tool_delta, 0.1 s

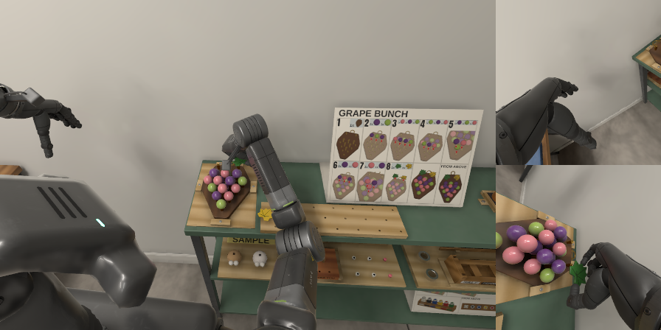R -32 612 649, 31 92 22, -77 11 62, 26, tips 17 19 106, 16 75 107, 7 45 63, -10 43 56, -22 41 51. L -479 424 549, 0 100 0, -11 0 -99, 96, tips 15 12 123, 21 -106 124, 4 -106 125, -13 -107 122, -28 -104 102. Base. Camera 714, -2 70 72, 100 2 0

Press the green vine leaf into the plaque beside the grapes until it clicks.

R502560493489507488485t500506498i501492498m500500500r500500500l501499501 L500500500 B500500500
